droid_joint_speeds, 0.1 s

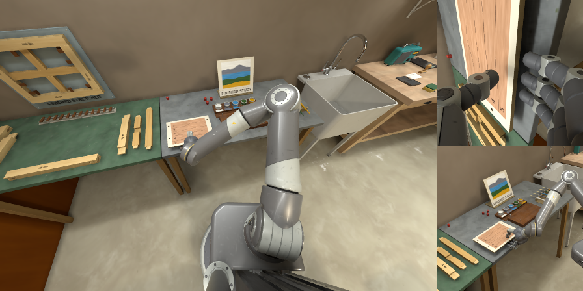R joints 14 64 66 130 69 -83 142, 546 331 61, 72 20 -67, -64 -18 -75, 31, tips 0 -28 175, 30 26 178, 0 26 178, -30 26 178. Torso joints 768. Base. Camera 13 158 777, 58 1 -81, 2 -100 0

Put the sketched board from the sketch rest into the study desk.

[-0.01, 0.00, 0.00, -0.01, 0.01, 0.00, 0.00, 0.80, 0.000, 0.000, 0.000, 0.000, 0.000, 0.000, 0.000, 0.000, 0.000, 0.000, 0.000, 0.000, -0.002, 0.000, 0.000, 0.00]
